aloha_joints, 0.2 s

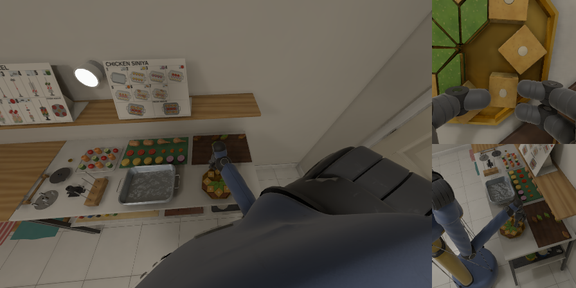R joints -8 5 0 115 15 -108 -29, 536 -287 37, -1 0 -100, 96 28 0, 29, tips 0 -27 158, 15 24 159, -15 24 159. Torso joints 930. Base. Head -29 52. Camera 119 -41 949, 54 -30 -78, -48 -88 0
[-0.136, 0.080, -0.005, 2.007, 0.259, -1.884, -0.512, 0.19, 0.000, -0.027, 0.158, 0.015, 0.024, 0.159, -0.015, 0.024, 0.159, 0.930, 0.000, 0.000, 0.000, -0.500, 0.900]

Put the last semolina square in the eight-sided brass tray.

[-0.135, 0.082, -0.005, 2.013, 0.258, -1.891, -0.511, 0.24, 0.000, -0.031, 0.158, 0.015, 0.029, 0.159, -0.015, 0.029, 0.159, 0.930, 0.000, 0.000, 0.000, -0.498, 0.900]
